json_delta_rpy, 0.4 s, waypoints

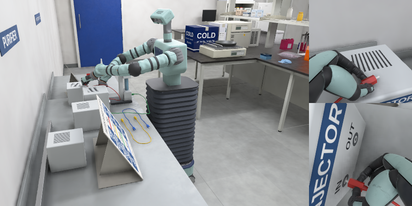R 604 -30 893, 62 68 -39, -2 -48 -88, 3, tips 14 25 91, 16 45 92, 5 37 54. L 651 -39 1000, 10 -64 -76, -99 -14 -1, 2, tips 16 -29 104, 15 -49 105, 6 -38 53. Base. Camera 712 1757 1582, -29 -87 -39, -95 32 1

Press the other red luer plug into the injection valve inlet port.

{"right": {"position": {"x": 10.8, "y": -0.2, "z": 0.6}, "rotation": {"roll": 0.0, "pitch": -0.5, "yaw": 0.0}, "grip": 0.00, "thumb": {"thumb_x": 3.4, "thumb_y": 20.8, "thumb_z": -12.9}, "index": {"index_x": 4.7, "index_y": -20.8, "index_z": -17.7}, "middle": {"middle_x": 0.0, "middle_y": 0.6, "middle_z": -1.5}}, "left": {"position": {"x": -0.7, "y": -1.5, "z": -7.4}, "rotation": {"roll": -0.3, "pitch": 0.4, "yaw": -0.2}, "grip": 0.00, "thumb": {"thumb_x": -1.7, "thumb_y": -14.7, "thumb_z": -5.0}, "index": {"index_x": 1.2, "index_y": 13.9, "index_z": -5.2}, "middle": {"middle_x": 0.0, "middle_y": 0.0, "middle_z": -0.1}}, "base": {"forward": 0.0, "left": -0.3, "turn_left": 0.0}}
